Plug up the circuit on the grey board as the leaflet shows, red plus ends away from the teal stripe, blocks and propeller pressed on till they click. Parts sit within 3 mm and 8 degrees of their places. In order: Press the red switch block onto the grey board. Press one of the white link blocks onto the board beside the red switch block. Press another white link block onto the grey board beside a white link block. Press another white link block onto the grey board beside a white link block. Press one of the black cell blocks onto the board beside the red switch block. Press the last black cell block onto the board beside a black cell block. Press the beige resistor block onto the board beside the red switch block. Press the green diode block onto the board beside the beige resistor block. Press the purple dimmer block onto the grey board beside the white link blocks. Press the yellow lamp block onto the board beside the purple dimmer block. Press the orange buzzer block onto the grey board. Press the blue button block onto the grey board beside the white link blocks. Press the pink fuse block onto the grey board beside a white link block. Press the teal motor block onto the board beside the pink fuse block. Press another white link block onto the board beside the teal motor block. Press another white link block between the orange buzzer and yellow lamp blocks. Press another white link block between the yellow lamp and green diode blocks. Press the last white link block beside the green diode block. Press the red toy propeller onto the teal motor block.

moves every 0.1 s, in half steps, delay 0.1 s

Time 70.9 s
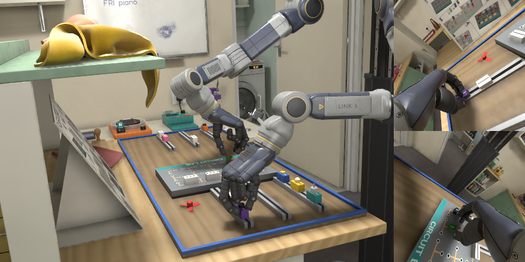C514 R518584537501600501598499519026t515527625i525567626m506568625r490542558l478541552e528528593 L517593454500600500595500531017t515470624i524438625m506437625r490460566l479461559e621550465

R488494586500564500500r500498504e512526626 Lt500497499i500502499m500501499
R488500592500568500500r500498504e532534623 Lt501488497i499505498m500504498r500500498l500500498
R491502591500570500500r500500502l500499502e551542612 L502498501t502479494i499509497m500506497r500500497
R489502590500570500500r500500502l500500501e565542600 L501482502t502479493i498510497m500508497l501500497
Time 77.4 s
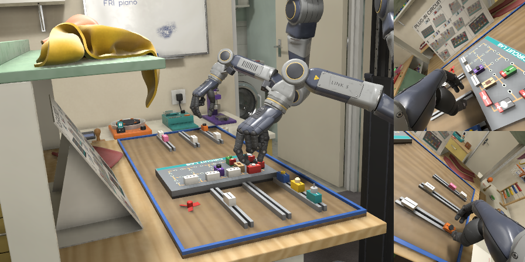C514 R502582650500600500405500470027t515526625i524568626m506567625r490540566l478539559e588562628 L532581500499600500595501532025t515473624i524433625m506433625r490459563l478460556e624558479

L601504435499502496500r500500502l500500502e602424404
L597504442r500500502e600424433
L577504455501500496500l500500502e576422443
L547504474e538438455
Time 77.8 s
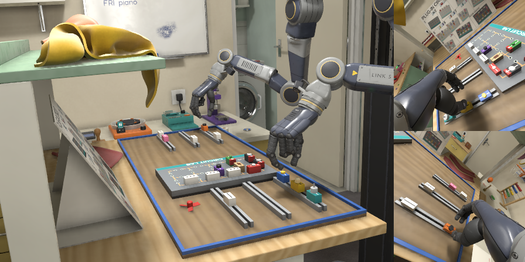C514 R502582649500600500405500469027t515526625i524568626m506567625r490540566l478539559e588562628 L551581488500600499595500531025t515473624i524433625m506433625r490459565l478461558e644544462

L519504491e508464471
Le496486484
hold
L502502499
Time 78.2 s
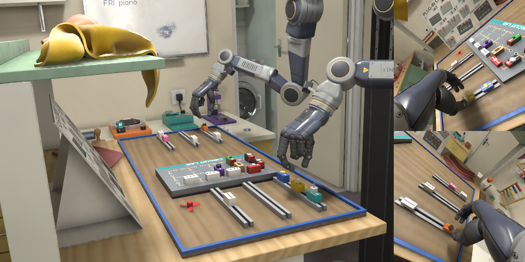C514 R502582649500600500405500470027t515526625i524568626m506567625r490540566l478539559e588562628 L555582486501600500595499531025t515473624i524433625m506433625r490459566l478461559e649535455

hold
hold
L502514499
L503530497e502490492
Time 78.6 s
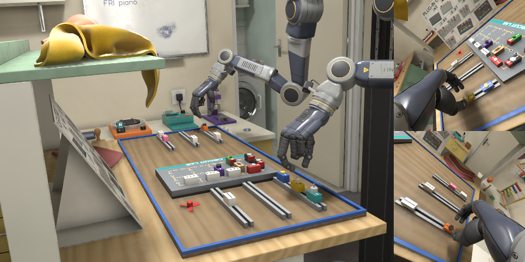C514 R502582649500600500405500470027t515526625i524568626m506567625r490540566l478539559e588562628 L555582486501600500595499531025t515473624i524433625m506433625r490459566l478461559e649535455

L501540496501502502500e498482485
L501544496t500497500i500503500m500503500e499488489
L502538499t500495500i500505500m500504500
L502524501m500504500
